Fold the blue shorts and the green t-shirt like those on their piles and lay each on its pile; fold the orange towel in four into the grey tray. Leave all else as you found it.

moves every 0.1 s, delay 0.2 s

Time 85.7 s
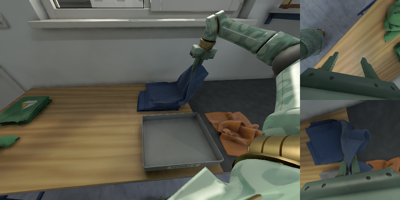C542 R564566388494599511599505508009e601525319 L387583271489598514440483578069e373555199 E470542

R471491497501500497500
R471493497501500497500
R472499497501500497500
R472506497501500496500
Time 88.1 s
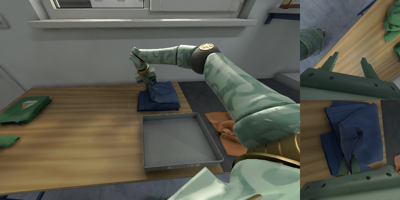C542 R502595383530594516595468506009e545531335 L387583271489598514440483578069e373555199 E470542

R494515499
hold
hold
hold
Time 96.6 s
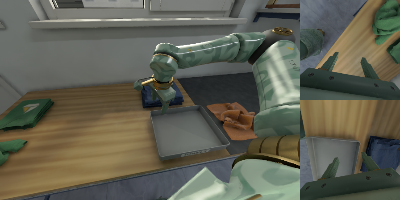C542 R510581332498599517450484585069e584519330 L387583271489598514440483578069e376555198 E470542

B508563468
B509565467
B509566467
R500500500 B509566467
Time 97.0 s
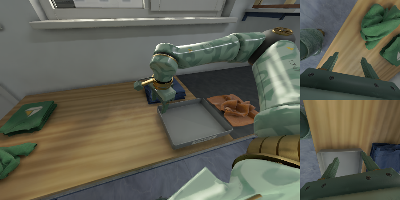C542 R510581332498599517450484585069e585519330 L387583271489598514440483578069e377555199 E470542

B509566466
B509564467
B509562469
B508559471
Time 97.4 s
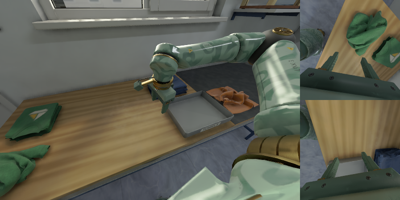C542 R510581332498599517450484585069e585519330 L387583271489598514440483578069e377555199 E470542

B508555472
B507551474
B506546476
B505541479
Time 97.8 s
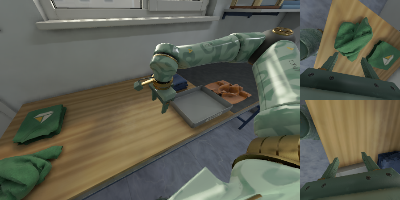C542 R510581332498598517450484585069e585519330 L387583271489598514440483578069e376555199 E470542

B504535483
B503528486
B503520489
B502514493
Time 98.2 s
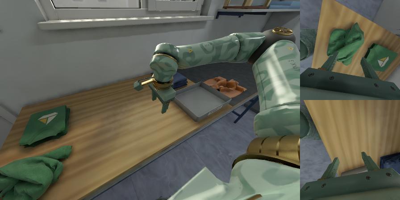C542 R510581332499599517450484585069e584519329 L387583271489599514440483578069e375555199 E470542

B501507497
hold
hold
hold
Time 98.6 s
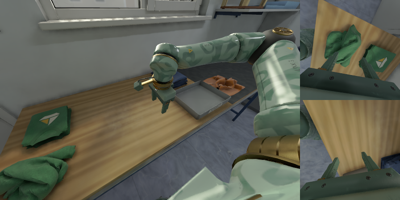C542 R510581332499599517450484585069e584519328 L387583271489599514440483578069e374555199 E470542

hold
hold
hold
hold
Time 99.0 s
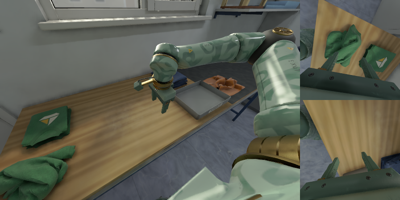C542 R510581332498599517450484585069e583519328 L387583271489598514440483578069e373555199 E470542

E504501
E523504
E555509
E588514
E610517
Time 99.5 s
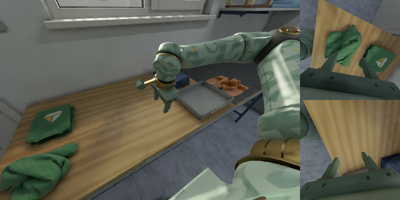C543 R515580332499599517454484588069e588519324 L389583276490598514443483581069e372555205 E473542

E614518
E598515
E566510
hold
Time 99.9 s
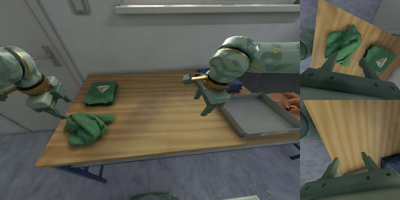C547 R558579317507599516496484599069e620517279 L420581321497598517483483597069e374553263 E498546

hold
hold
hold
hold
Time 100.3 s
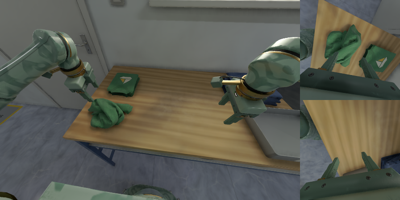C548 R571579306509599515513484598069e627517258 L437581333500598517500483598069e382553285 E508548

hold
L518505503498502500507
L537511506495504500514
L546514507494506500500
L546514507495506500506
L544513507495506500500e538511525
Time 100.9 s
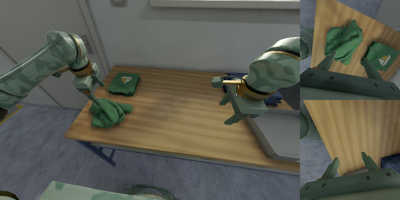C548 R572578306509598515513484598069e627517258 L444583335500599514503486599083e387554291 E508548

L541515506495505500503e538513521
L529523505496503500500
L516530503497501500500
L508534502497500500500
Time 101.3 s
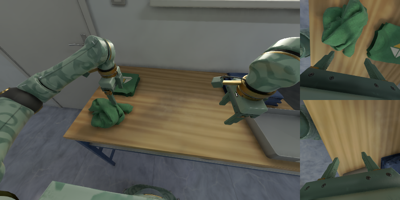C548 R572578306509598515513484598069e627517258 L463589338500600505511495599092e403558302 E508548

L506532501497500500500
L504520501
L501507500500500500503
hold
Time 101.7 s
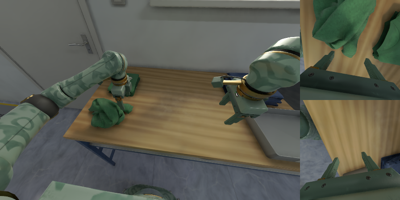C548 R572578306509599515513484598069e627517258 L468603339500600500512500599092e409567301 E508548

hold
hold
hold
L500508500e503509496
L499516500500500500496e504516493
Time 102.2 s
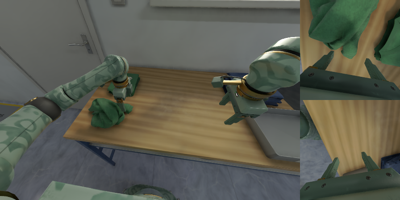C548 R572578306509599514513484598069e627517258 L468605339500600500512500599095e410568301 E508548

L499521501
L499521501500500500497
L499520501
L499519500
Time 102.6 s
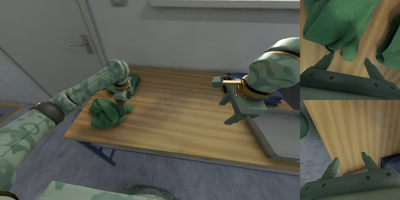C548 R572579306509599514513484598069e627517258 L468611340500600500512500599091e411574299 E508548

L500512500
hold
hold
L499500500501500500485
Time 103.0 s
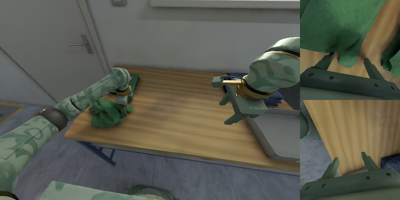C548 R572578306509599514513484598069e627517258 L468618340500600499513501599090e412579296 E508548

hold
hold
L500499499
L500499499500500500485
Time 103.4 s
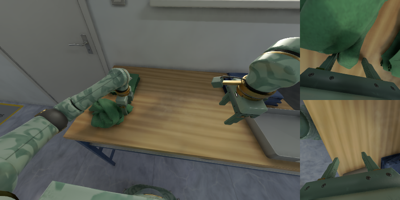C548 R572579306509599514513484598069e627517258 L468618340500600500513500599075e412579296 E508548

hold
L500500500500500500485
hold
hold
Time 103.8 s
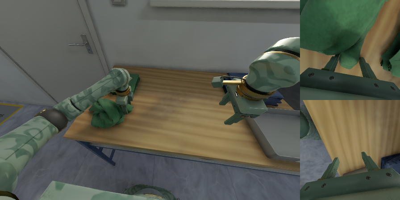C548 R572579306509599514513484598069e627517258 L468618340500600500513500599047e412579296 E508548

L500499499500500500490
L500499499500500500490
L500499499500500500492
hold
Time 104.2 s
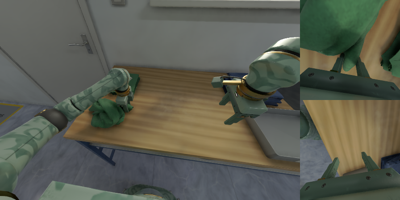C548 R572579306509599514513484598069e627517258 L468618340500600500513500599035e412579296 E508548

L500500500500500500503
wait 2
L500499499500500500490
L500499499500500500490
L500499500500500500490
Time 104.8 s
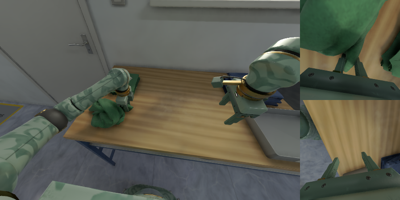C548 R572579306509599514513484598069e627517258 L468618340500600500512500599027e412579296 E508548

hold
hold
hold
L499500500500500500492
L499500500500500500492
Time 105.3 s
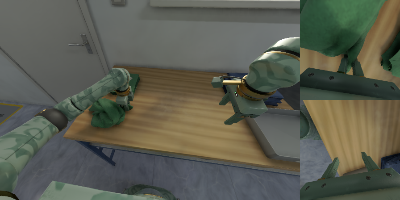C548 R572579306509599514513484598069e627517258 L468618340500600500513500599015e412579296 E508548

hold
L500500499
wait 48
L510485498
L519471497
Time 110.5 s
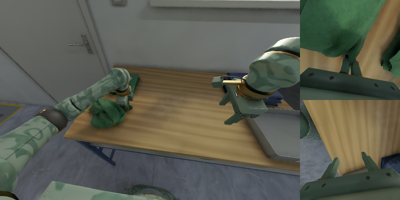C548 R572579306509599514513484598069e627517258 L468618340500600500512500599007e412579296 E508548

L524464497
L523465497e513477517
L521465498503500497500
L519465501507500495500
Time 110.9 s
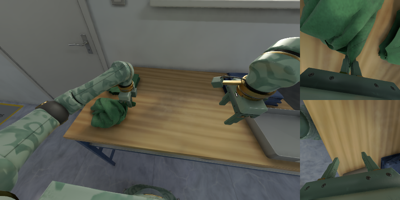C548 R572579306509599514513484598069e626517258 L474609339500600500512500599007e415572302 E508548

L518464502509500494500
L518464502509500494500
L518464502508500494500e507488507
L518464502508500494500
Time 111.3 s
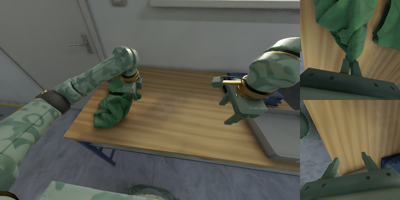C548 R572579306509599514513484598069e627517258 L483594340505599509512491599007e418564306 E508548

L517464502509500494500
L517463502509500494500
L518464502509500494500
L517464502509500494500e512488505
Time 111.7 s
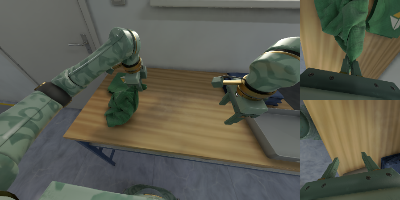C548 R572578306509599514513484598069e627517258 L491578341514597521511477597007e421558309 E508548

L511462506510500494500
L505459509510500493500
L503458511511500493500
L502459511511500494500e505489503
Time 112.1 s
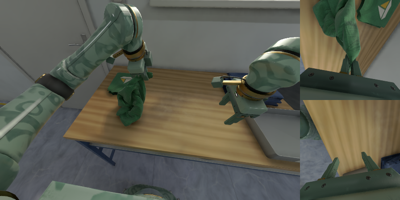C548 R572579306509599514513484598069e626517258 L497563343522591534508463593007e425552312 E508548

L502459511511500494500e507491503
L502458511511499494500e507490502
L502457511512499494500
L502457510512500494500
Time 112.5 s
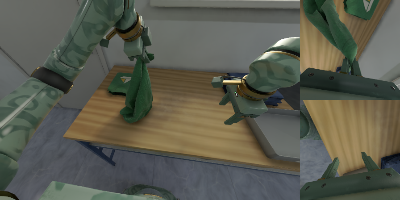C548 R572578306509599514513484598069e626517258 L498545348530582548504449586007e427546313 E508548

L502459511511500493500
L502458511511500493500e511493502
L499456509512499494500e511491502
L496454508512499495500e510488502
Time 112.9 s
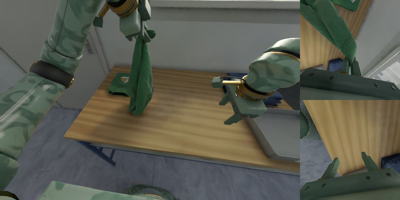C548 R572579306509599514513484598069e627517258 L499527353537570561498435576006e430542314 E508548

L495453508512499495500
L495453507512499495500
L495453507512499495500
L495453507511499495500
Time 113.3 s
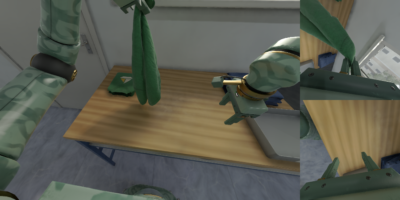C548 R572578306509599514513484598069e627517258 L498508357542556571492424565006e434536314 E508548

L495453507511499495500e511485499
L495457506511499496500
L497473503507499497500
L498490501
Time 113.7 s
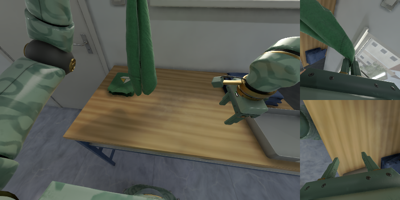C548 R572578306509599514513484598069e627517258 L496488360544541580486415551006e438529314 E508548

hold
L500499499501500500500
hold
L500500499
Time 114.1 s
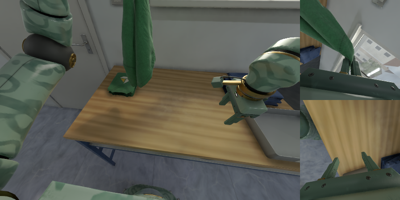C548 R572579306509599514513484598069e627517258 L496481361544535582483413546006e439526314 E508548

E500493
E500471
E500440
L500499499 E500415
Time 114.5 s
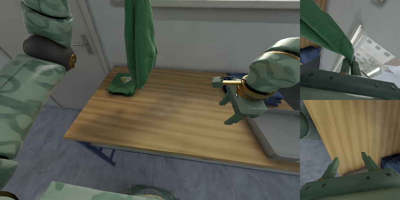C548 R572579306509599514513484598069e627517258 L496481361544535583484413546006e439527314 E508548

E500409
E500426
hold
hold
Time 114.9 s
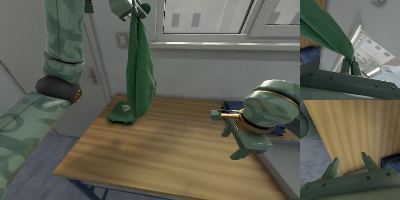C531 R572585303509599514513484598069e627523255 L496488358544535583484413546006e439533311 E508531

hold
hold
hold
hold
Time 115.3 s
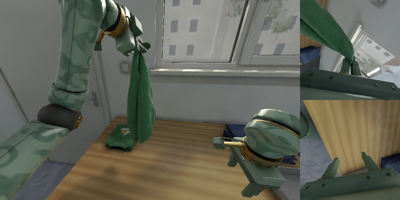C522 R572588302509599514513484598069e627527253 L496491357544535583484413546006e439537310 E508522

hold
hold
hold
hold
